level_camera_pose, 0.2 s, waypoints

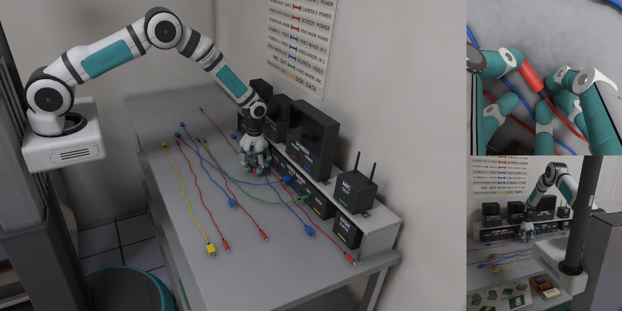R 76 737 1085, 0 100 -1, -40 0 92, 38, tips 0 -44 147, 15 -5 147, 10 14 148, -11 15 148, -34 -11 149. Base. Camera 755, 0 53 85, 100 0 0
R519684521500600499460500592038t500500500i500500500m500500500r500500500l500500500 B500500500

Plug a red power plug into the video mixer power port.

R519684521500600499460501592027m495493499r505493499
